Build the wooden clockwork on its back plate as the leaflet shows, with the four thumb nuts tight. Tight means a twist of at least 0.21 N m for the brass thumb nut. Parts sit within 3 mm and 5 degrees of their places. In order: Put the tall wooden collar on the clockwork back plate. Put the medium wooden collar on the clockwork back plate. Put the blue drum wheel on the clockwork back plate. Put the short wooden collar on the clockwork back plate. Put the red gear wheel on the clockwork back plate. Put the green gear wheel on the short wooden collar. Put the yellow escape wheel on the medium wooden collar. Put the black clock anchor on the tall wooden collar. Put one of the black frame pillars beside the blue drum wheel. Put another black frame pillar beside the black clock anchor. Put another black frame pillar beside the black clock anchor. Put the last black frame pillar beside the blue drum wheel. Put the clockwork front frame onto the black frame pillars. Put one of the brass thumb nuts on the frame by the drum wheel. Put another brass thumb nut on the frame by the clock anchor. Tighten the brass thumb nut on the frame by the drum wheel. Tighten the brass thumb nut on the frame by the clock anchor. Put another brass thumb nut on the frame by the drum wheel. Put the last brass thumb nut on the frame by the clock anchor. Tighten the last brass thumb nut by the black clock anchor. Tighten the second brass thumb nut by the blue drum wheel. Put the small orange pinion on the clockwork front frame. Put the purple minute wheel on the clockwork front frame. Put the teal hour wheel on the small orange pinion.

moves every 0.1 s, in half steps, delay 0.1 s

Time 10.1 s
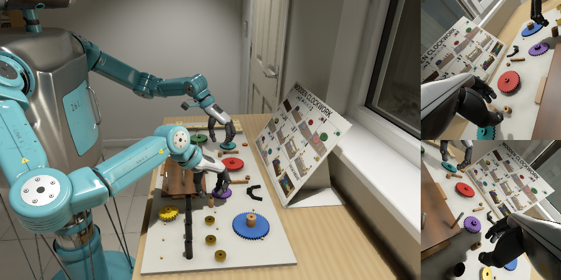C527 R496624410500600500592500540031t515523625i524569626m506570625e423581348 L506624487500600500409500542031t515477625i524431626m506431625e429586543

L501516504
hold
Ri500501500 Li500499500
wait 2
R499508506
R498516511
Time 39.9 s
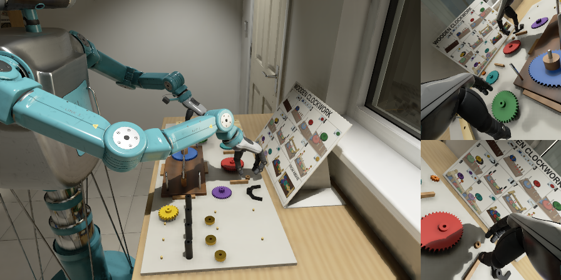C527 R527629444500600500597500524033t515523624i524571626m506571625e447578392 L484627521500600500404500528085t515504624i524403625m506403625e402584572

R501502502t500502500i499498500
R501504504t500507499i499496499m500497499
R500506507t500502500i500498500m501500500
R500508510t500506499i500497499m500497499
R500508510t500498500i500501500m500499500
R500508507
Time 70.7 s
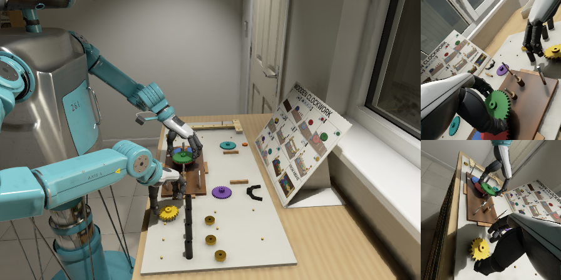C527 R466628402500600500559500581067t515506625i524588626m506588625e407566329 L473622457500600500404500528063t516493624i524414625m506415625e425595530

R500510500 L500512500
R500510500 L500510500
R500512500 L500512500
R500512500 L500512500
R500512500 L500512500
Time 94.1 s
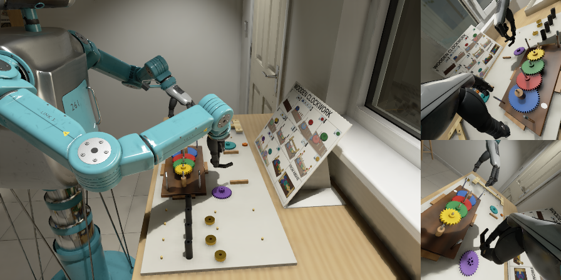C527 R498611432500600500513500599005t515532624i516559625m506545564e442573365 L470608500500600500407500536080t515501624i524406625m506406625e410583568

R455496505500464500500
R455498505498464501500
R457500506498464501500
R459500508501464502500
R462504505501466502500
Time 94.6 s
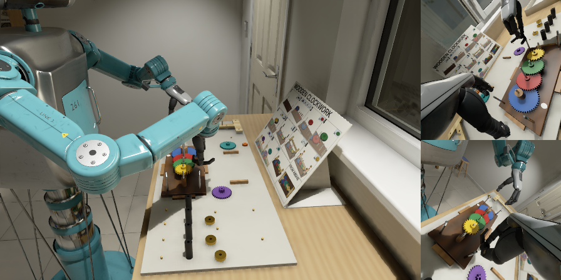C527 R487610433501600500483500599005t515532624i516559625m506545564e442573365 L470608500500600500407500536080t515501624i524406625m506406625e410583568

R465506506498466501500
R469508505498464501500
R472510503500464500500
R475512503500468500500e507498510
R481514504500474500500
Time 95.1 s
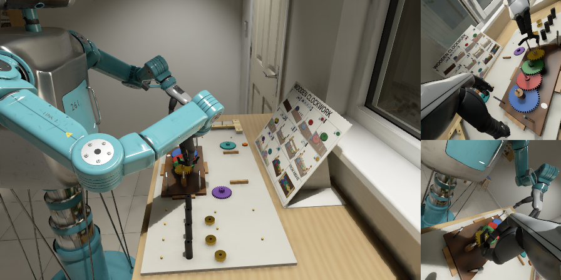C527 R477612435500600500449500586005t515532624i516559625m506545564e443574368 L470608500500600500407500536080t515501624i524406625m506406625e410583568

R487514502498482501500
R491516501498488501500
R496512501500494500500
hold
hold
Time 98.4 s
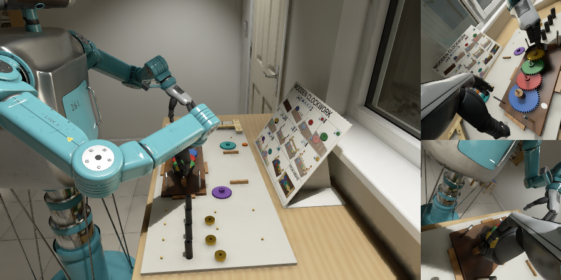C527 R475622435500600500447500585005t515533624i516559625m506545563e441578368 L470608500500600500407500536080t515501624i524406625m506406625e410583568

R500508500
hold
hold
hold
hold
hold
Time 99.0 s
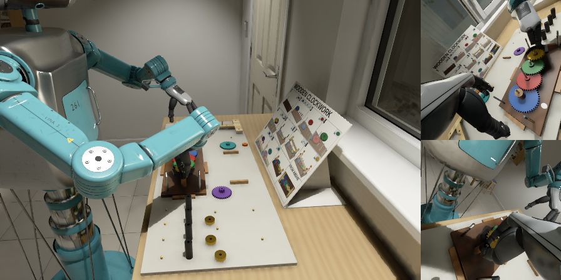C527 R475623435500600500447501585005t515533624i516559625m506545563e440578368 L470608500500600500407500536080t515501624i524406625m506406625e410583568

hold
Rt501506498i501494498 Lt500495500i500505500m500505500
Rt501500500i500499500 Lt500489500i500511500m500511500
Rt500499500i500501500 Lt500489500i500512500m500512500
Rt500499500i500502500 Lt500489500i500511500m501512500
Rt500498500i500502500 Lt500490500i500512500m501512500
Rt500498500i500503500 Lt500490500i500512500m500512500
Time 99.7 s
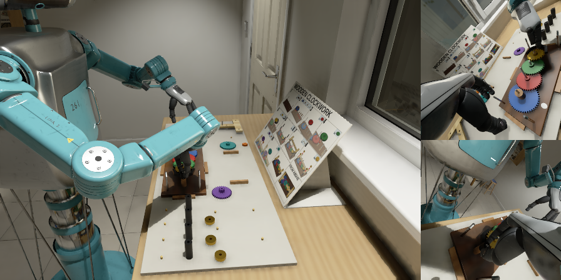C527 R475623435500600500447501585008t516530624i516561625m506545563e440578368 L470608500500600500407500536053t516488625i524420626m506420626e410583568

Rt500494500i500507500m500499504 Lt500491500i500505500m500505500
Rt500495500 Lt500501500i500501500
Rm500499508 Lt500495499i499505499m500504499
Rm500499507 Lt500498500i500502500m500502500
Rm500500506 Lt500496499i500502499m500502499
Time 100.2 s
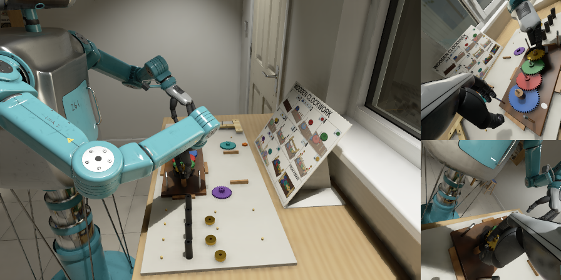C527 R475623435500600500447501585016t515525624i516568625m506543569e440578368 L470608500500600500407500536034t516479624i523431625m507430625e410583568

Rm500500502 Lt500489498i500505499m500505498
Rm500501502 Lt500499500i500501500m500501500
R500498500 Lt500494499i500503500m500503500
R500496500 L501496494t500504501i500497501m500497501
R500494500 L502488482500504500500
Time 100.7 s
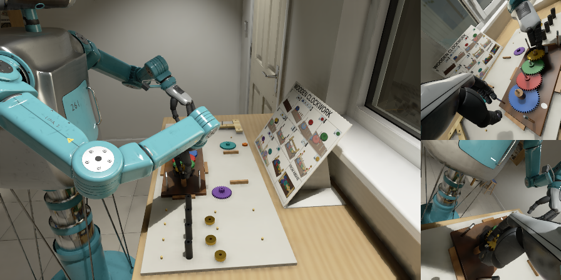C527 R475623435500600500447501585017t515525624i516569625m507544574e440578368 L470608500500600500407500536024t516472623i524434625m507433625e411583568

R500490500 L505486459500508500500
R502482499 L509490437500512500500
R503474490500504500500 L512494417500514500500i500499500
R504470478500512500500 L514500403500516500500
R505472462501522502500 L514504396500514500500
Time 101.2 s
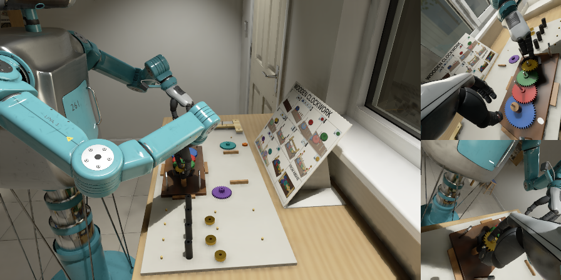C527 R475619434500600499448501585017t515525624i516569625m507544574e441577367 L472606487500600500410500544030t515476624i524431625m507430625e419585558

R508480443501532502500 L514506396500512500500
R511490426500536500500 L514508396499512498500
R514496413500536500500e456484428 L514512396499512498500
R516500405500536500500e453480431 L514514396499512498500
R515504398500536500500 L515514398499512498500
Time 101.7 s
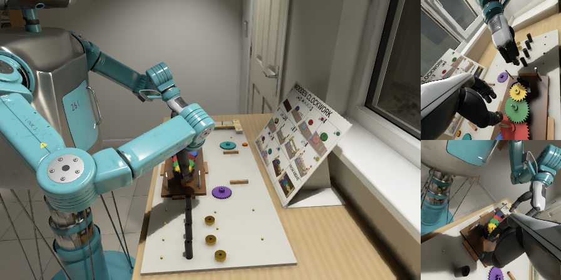C527 R478614415500600500477500597017t515525624i516569625m507544574e430573348 L476608456499600500417499555031t515476624i524430625m507430625e432587531

R516508395500534500500 L515514398499512498500
R517510397500534500500 L513518397500512500500
R517512397500534500500 L514520399500514500500e520474424
R515514398500536500500 L514524399499514498500e527454434
R516516405500536500500 L514526409497514500500e524446441
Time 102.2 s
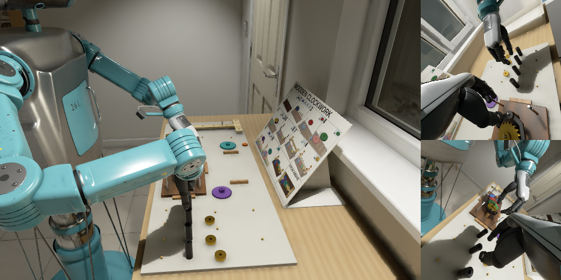C527 R482616390500600500507500600017t515525624i516569625m507544574e419569337 L479613431499600501423499564031t515476624i524430625m507430625e436583512

R514518413500536500500 L512526425497514500500e516452447
R510518429500534500500 L510522446497512500500e510466459
R507516448499528498500 L507520468e504482475
R506512467499520498500 L502516486499502498500e502492489
R504512478500514500500
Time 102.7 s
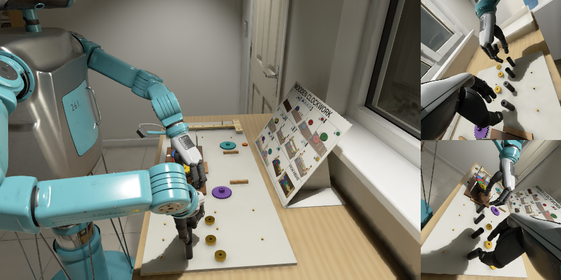C527 R485621368500600500539500592017t515525624i516569625m507544574e409565330 L481620412500600501431499572031t515476624i524430625m507430625e440572499

R502512486500508500500
R503506493
hold
hold
R498500501
hold
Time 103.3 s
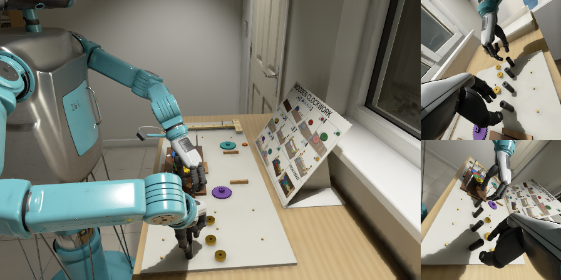C527 R485623365500600500544500590017t515525624i516569625m507544574e408565330 L481620412500600500431500572031t515476624i524430625m507430625e440572499

hold
hold
L498508494
L496518488e497496490
L493526487e499494488
L495530489498500501500e497502490
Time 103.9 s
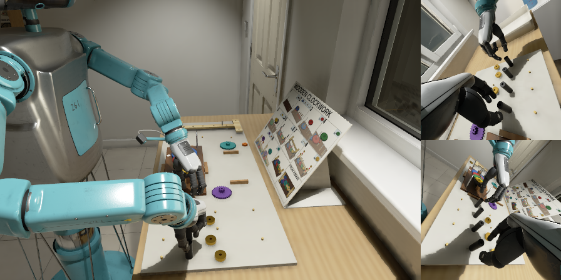C527 R485623365500600500544500590017t515525624i516569625m507544574e408565330 L481623411500600500431500572031t515476624i524430625m507430625e440571497

L498530494
L499526498
L500518500
L500512500
hold
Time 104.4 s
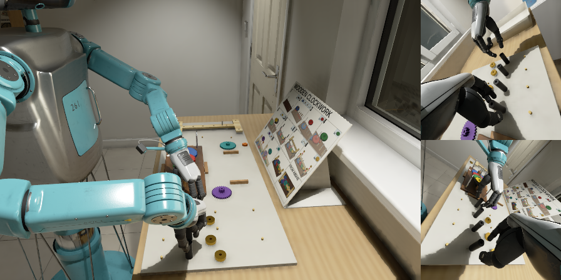C527 R485623365500600500544500590017t515525624i516569625m507544574e408565330 L480629410500600500431500572031t515476624i524430625m507430625e439573496

hold
hold
Lt500495500i500505500m500504500
hold
Li500505500m500504500
Lt500496500i500506500m500504500
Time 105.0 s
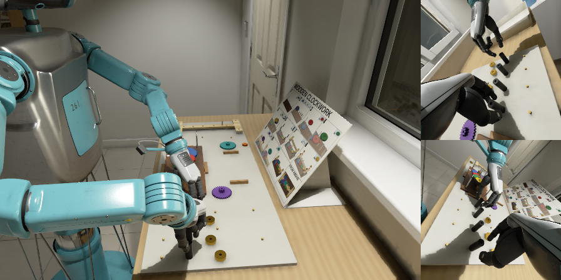C527 R485623365500600500544500590017t515525624i516569625m507544574e408565330 L480630410500600500431500572022t516472624i524435626m507434625e438574496

Lt500496500i500505500m500504500
Li500506500m500504500
Lt499496500i500506500m500504500
Lt499499500i500502500m500504500
Lt500501500i500500499m500505500
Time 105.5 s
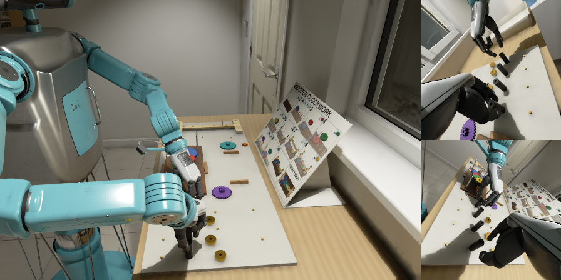C527 R485623365500600500544500590017t515525624i516569625m507544574e408565330 L480629410500600500431500572013t515468625i524441626m507440625e438574496

Lt500499500i500502499m499500500
Lt501491498i499507499m500502499
Lt501484496i498509498m500504498
Lt501488496i498507498m500504498
Lt502487496i498508497m500505497
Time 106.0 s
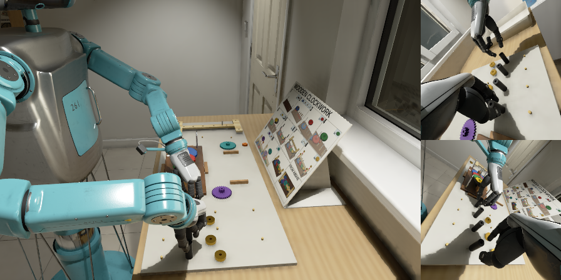C527 R485623365500600500544500590017t515525624i516569625m507544574e408565330 L480629410500600500431500572010t514466624i524443626m507441625e438574496

Lt502487496m499506497
Li499508497
Lt502486495
Li498508497m500507497
Lt503486495
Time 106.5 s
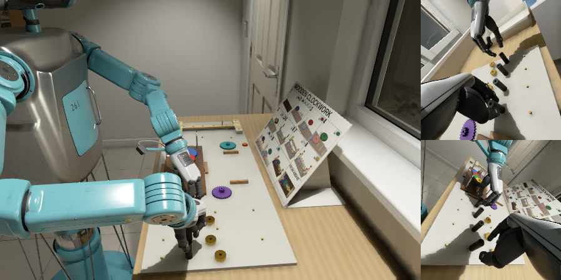C527 R485623365500600500544500590017t515525624i516569625m507544574e408565330 L480630410500600500431500572008t513465624i524443626m506441625e438574496

Li498509497
L500496500t504486495
L500490500
L498478501
L500466503t504485495i497510496
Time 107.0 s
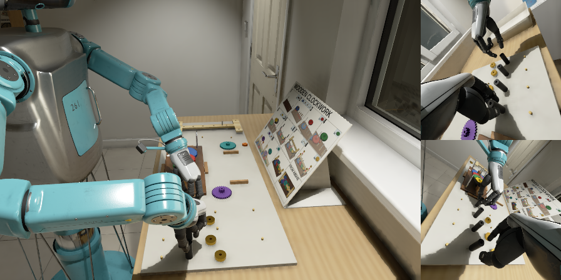C527 R485623365500600500544500590017t515525624i516569625m507544574e408565330 L480628410500600500431500572008t514465623i525443626m506441625e439573496

L502454516m500507497e519468523
L501444539500498500500e528458549
L501444566500494500500t504484495i497511496m500508497e525466576
L500452589500494500500t504483494e518480593
L501460600500494500500m499508496e509486602
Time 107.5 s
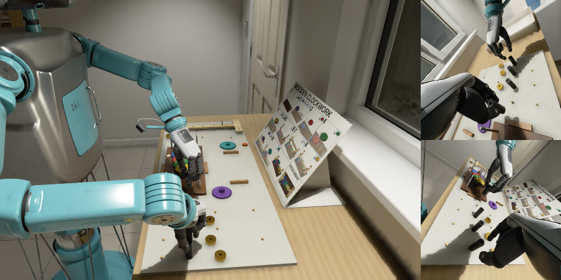C527 R485623365500600500544499590017t515525624i516569625m507544574e408565330 L480614423501600499428501570008t514465624i524443626m506442625e445565511

L503470606500494500500e500488603
L504476608500494500500e489500601
L502480609500496500500
L500484610500496500500
L500488610500494500500
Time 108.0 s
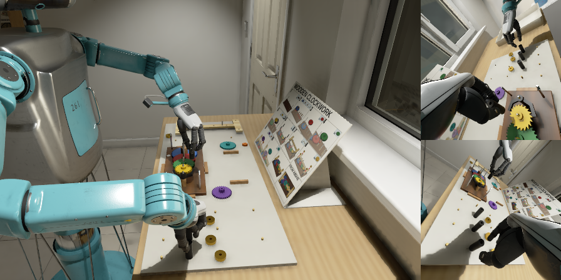C527 R485623365500600500544499590017t515525624i516569625m507544574e408565330 L481607452502600498425502566008t514465624i524443626m505442624e442564539

L500492610
L502494609500496500500
L503496611500494500500e450484585
L503500611500494500500e445482581
L502502602500494500500
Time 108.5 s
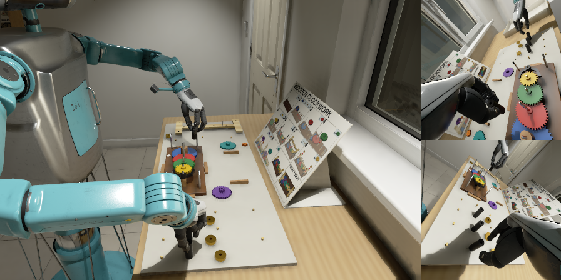C527 R485623365500600500544499590017t515525624i516569625m507544574e408565330 L482605479503600498422503563008t514465624i524443626m505442624e432562559

L500504586500494500500
L501506563500494500500
L501510539
L501510522
hold
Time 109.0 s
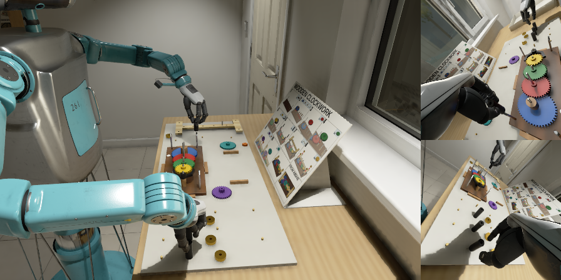C527 R485623365500600500544500590017t515525624i516569625m507544574e408565330 L483607497503600498420504559008t514465624i524443626m505442624e420560573

hold
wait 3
Rt500499501i500502501m500500501
Rt499491502i501511502m499501510
Rt500479502i503524502m498511533 Lt505483494i497512495
Rt500471499i504527499m498538546
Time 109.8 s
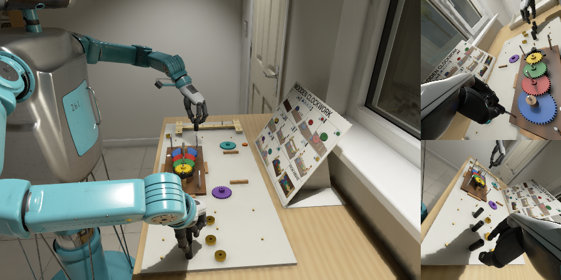C527 R485623365500600500544500590021t515522625i516573627m506544577e408565330 L483607497503600498420504559008t514465624i524443626m505442624e420560573

Rt500472497i506523497m500557538
Rt500482497i506513496m502544517
Rm502525502
Rm501512499
hold
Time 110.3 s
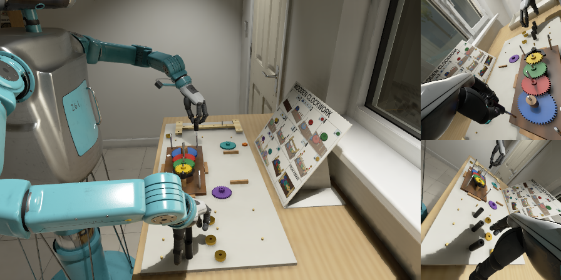C527 R485623365500600500544500590096t515488623i523601626m506599625e408565330 L483607497503600498420504559008t515466624i524444626m505442624e420560573

Rt500505501i500497499m500491500 L500502500499500498500
Rt500511501i500492499m500487500 L498502501497500495500
Rt500513501i500490500m500488500 L497504500
Rt500513500i500489500m500489500 L500508500
Rt500512500i500487500m500488500 L500510500
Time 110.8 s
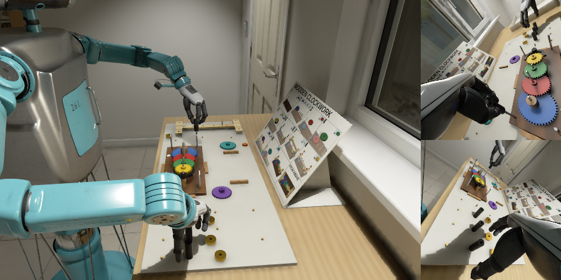C527 R485623365500600500544500590081t515498624i524594625m506593625e408565330 L482608497505600496420506559008t515466624i524444626m505442624e419561573

Rt500513500i500489500m500488500 L500508500
Rt500512500i500489500m500488500 L500508500
Rt500511500i500488500m500488500 L500506500
Rt500510500i500495500m500495500 L500508500
Rt500508500i500494500m500495500 L500510500
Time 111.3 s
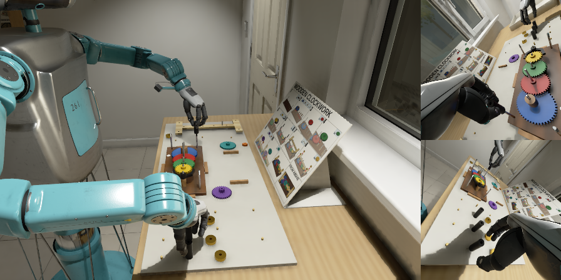C527 R485623365500600500544500590041t515518624i524573626m506573625e408565330 L482610497505600496420506559008t515466624i524444626m505442624e419562573

Rt500501500m500498500 L500512500
Rt500499500i500497500 L500512500
Rt500501500i500498500m500499500 L500512500
Rt501507499i500497499m500497499 L500510500
Rt500501500i500499500m500499500 L500510500
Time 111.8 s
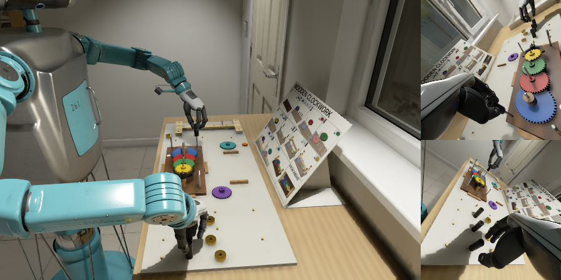C527 R485623365500600500544500590034t515521624i524569626m506570625e408565330 L482613497505600496420506559008t515466624i524444626m505442624e418563573

Rt500501500i500501500m500501500 L500512500
Rt500499500 L500512500
Rm500501500 L500512500
L500512500t503483494m501506497
L500510500
